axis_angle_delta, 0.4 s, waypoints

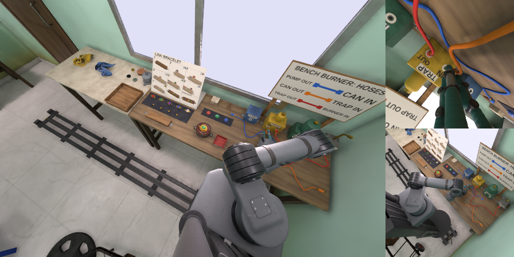R 588 -43 54, 90 1 -43, -43 0 -90, 17. Base. Head 28 62. Camera -3 199 875, 42 22 -88, 47 -88 0

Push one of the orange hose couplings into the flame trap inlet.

position: 0.3 0.0 0.0; rotation: -0.23 0.87 0.44 0.2; gripper: 0.0
base: 0.0 0.0 0.0
head: 0.2 0.0
